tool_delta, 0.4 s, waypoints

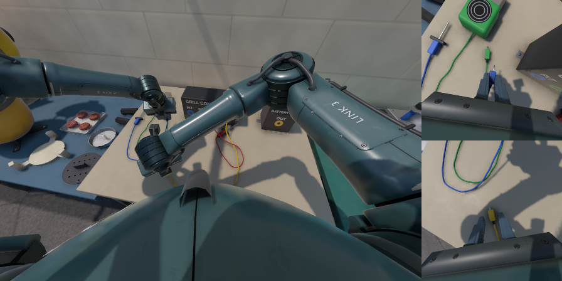R -163 440 238, -21 91 36, 87 1 49, 30. L -194 424 467, -5 91 42, 99 0 13, 13. Base. Head -4 52. Camera 488, 0 79 62, 100 0 0

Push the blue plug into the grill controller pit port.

R500500500500500500500 L487568483490500520487 B500500500
